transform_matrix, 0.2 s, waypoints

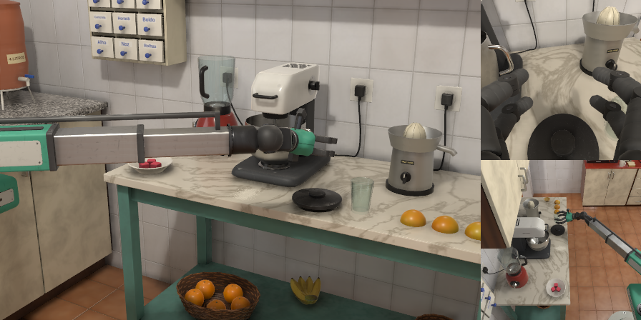R 789 739 187, 20 94 -28, 98 -20 0, 69, tips 19 -42 146, 18 43 147, -18 43 146, -18 -43 146. Camera 1345 -744 658, -46 83 -31, 88 48 0
matrix: 0.056 0.979 0.197 0.789 0.269 -0.204 0.941 0.739 0.961 0.000 -0.275 0.187; gripper: 0.069; thumb: 0.019 -0.042 0.146; index: 0.018 0.043 0.147; middle: -0.018 0.043 0.146; ring: -0.018 -0.043 0.146

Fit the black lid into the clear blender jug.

matrix: 0.053 0.979 0.197 0.789 0.255 -0.204 0.945 0.739 0.965 0.000 -0.261 0.163; gripper: 0.070; thumb: 0.019 -0.043 0.146
